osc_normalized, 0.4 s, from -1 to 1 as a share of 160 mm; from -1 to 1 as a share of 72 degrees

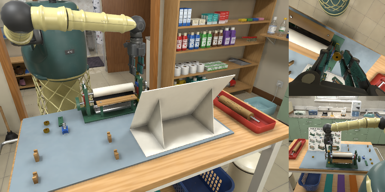R 670 173 1066, 0 -1 -100, 12 99 -1, 33. Base. Camera 1475 -445 1439, -68 57 -46, 64 77 0

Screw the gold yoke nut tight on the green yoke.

[0.001, -0.001, -0.001, 0.001, 0.008, 0.625, 0.41, 0.000, 0.000, 0.000]
